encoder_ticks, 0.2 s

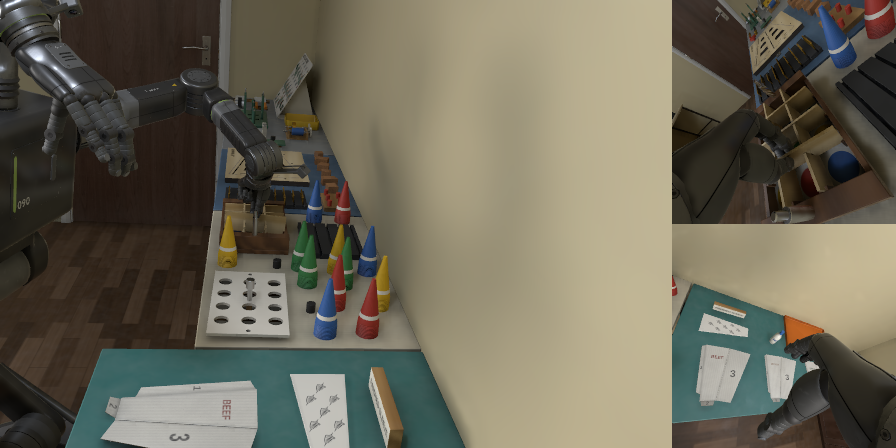R joints 143 63 -82 104 -86 108 -131, 400 -321 435, 0 0 -100, 99 -15 0, 96, tips 15 -12 123, 21 106 124, 4 106 125, -13 107 122, -28 104 102. L joints 116 58 -124 104 81 -109 150, 414 425 75, -10 2 -100, 34 -94 -5, 0, tips 14 -41 124, 23 -54 126, 7 -55 125, -10 -43 56, -22 -42 51. Torso joints 213. Base. Camera 819 -1018 680, -12 92 -38, 98 17 10
3673,2761,1118,3234,1074,3278,556,96,15,-12,123,21,106,124,4,106,125,-13,107,122,-28,104,102,3373,2710,642,3227,2969,811,3752,0,14,-41,124,23,-54,126,7,-55,125,-10,-43,56,-22,-42,51,213,0,0,2048

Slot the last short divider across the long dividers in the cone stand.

3672,2760,1118,3233,1074,3278,556,96,15,-12,123,21,106,124,4,106,125,-13,107,122,-28,104,102,3371,2713,640,3228,2960,816,3742,0,19,-62,115,21,-43,121,6,-44,119,-10,-44,55,-21,-41,51,213,0,0,2048
